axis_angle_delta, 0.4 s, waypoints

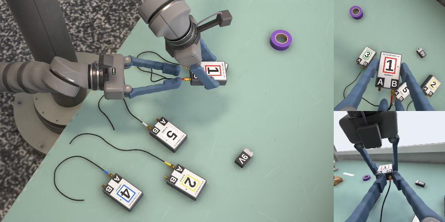R 590 37 180, 65 75 -9, 76 -65 0, 16. L 632 110 174, 28 32 -91, 75 -66 0, 53. Camera 952 -343 1081, -31 31 -90, 69 72 1

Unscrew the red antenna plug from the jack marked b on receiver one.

right position: 1.3 1.5 -1.3; rotation: -0.52 0.18 -0.83 0.1
left position: 0.0 0.0 0.0; gripper: 4.4
